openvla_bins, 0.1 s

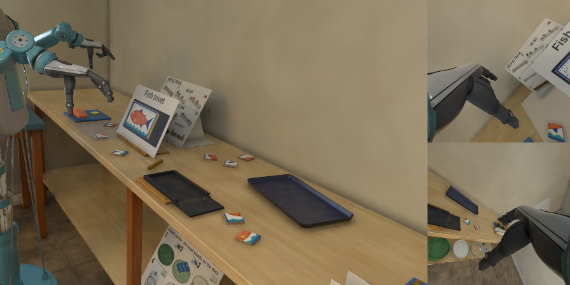R -331 -101 1063, 34 93 14, 94 -32 -11, 96, tips 15 -12 123, 21 106 124, 4 106 125. L -546 -393 1950, 24 80 56, -85 45 -28, 72, tips 15 12 123, 15 -105 124, 7 -43 74. Base. Camera 572, 7 -95 -29

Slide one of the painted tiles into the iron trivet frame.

128 128 128 128 128 128 255 128 128 128 128 128 128 128 128 128 128 128 128 128 128 128 191 128 128 128 128 128 128 128 128 128 141 108 131
